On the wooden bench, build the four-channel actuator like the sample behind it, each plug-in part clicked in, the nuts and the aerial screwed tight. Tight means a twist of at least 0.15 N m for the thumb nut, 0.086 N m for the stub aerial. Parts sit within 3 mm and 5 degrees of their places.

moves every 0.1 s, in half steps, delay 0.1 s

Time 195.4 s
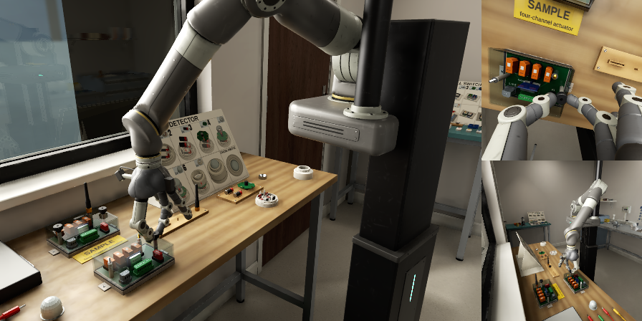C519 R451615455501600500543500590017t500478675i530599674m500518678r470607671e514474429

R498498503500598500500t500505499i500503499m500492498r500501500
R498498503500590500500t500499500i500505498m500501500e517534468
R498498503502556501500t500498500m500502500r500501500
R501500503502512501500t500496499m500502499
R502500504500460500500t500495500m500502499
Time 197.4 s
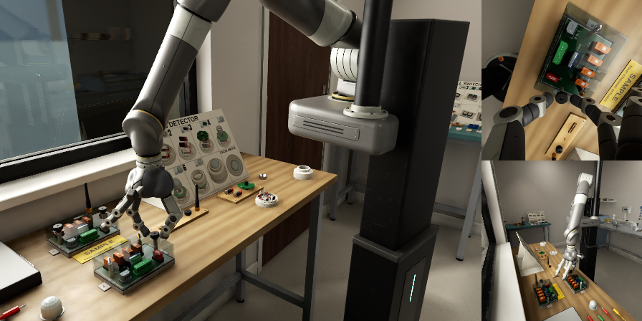C519 R451615455500600500401500516029t500473675i530622659m500525678r470624657e505463452

R502500501500446500500t500504500m500496500
R502500501500482500500t500504500m500496500
Rm500496500
Rt500501500m500496499
R500500500498508499500t500507497i500500499m500487495r500495505
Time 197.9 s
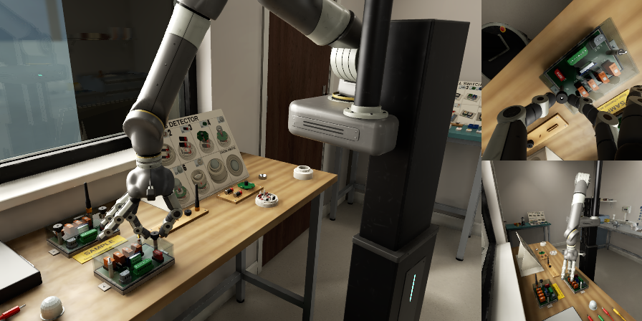C519 R451615455500600500402500481020t500477676i530622660m500521678r470625657e504462456

R500500500498544499500t500514495i500496503m500478491r500493506
R500500500500580500500t500516494i500493506m500475489r500493506
R501500498503596499500t500517493i500494505m500475488r500492506
R501500498500598500500i500495503m500475488r500492506
R500498500500598500500t500518493i500495503m500473488r500492506
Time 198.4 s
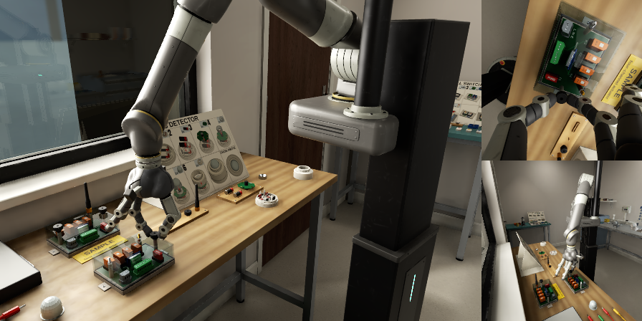C519 R451615455501600500409500540017t500478675i530613667m500518677r470616664e506464450

R500498500500598500500i500497502r500492505e519518450
R498500499502598501500r500492505
R498498499502598501500r500492505
R497498501500598500500i500503498r500492504
R497500501500598500500
